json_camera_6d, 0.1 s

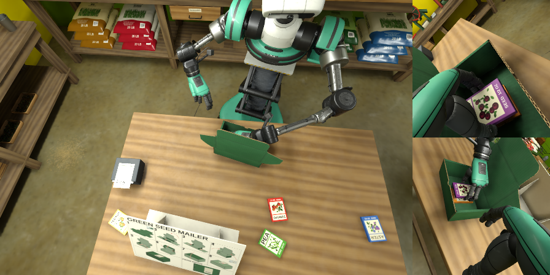R -12 -181 962, 3 40 92, 47 80 -37, 90, tips 15 -6 124, 24 99 125, 7 98 126, -10 41 66, -22 39 60. L 167 25 1014, 4 41 91, 95 28 -17, 65, tips 15 -5 125, 24 -85 126, 6 -85 126, -10 -43 56, -22 -42 51. Base. Camera 1778, -4 -41 -91
{"right": {"position": [-0.012, -0.181, 0.962], "rotation": [0.880, -0.445, 0.164, 0.474, 0.801, -0.366], "gripper": 0.090, "thumb": [0.015, -0.006, 0.124], "index": [0.024, 0.099, 0.125], "middle": [0.007, 0.098, 0.126], "ring": [-0.010, 0.041, 0.066], "little": [-0.022, 0.039, 0.060]}, "left": {"position": [0.167, 0.025, 1.014], "rotation": [0.323, -0.869, 0.374, 0.946, 0.280, -0.166], "gripper": 0.065, "thumb": [0.015, -0.005, 0.125], "index": [0.024, -0.085, 0.126], "middle": [0.006, -0.085, 0.126], "ring": [-0.010, -0.043, 0.056], "little": [-0.022, -0.042, 0.051]}, "base": [0.000, 0.000, 0.000]}

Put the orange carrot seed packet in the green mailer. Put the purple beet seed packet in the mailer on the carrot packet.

{"right": {"position": [-0.012, -0.180, 0.962], "rotation": [0.880, -0.446, 0.164, 0.474, 0.801, -0.365], "gripper": 0.089, "thumb": [0.015, -0.005, 0.124], "index": [0.024, 0.099, 0.125], "middle": [0.007, 0.099, 0.126], "ring": [-0.010, 0.041, 0.066], "little": [-0.022, 0.039, 0.060]}, "left": {"position": [0.168, 0.035, 1.032], "rotation": [0.320, -0.868, 0.379, 0.947, 0.277, -0.164], "gripper": 0.050, "thumb": [0.015, -0.017, 0.125], "index": [0.023, -0.079, 0.126], "middle": [0.006, -0.079, 0.125], "ring": [-0.010, -0.043, 0.055], "little": [-0.021, -0.041, 0.051]}, "base": [0.000, 0.000, 0.000]}
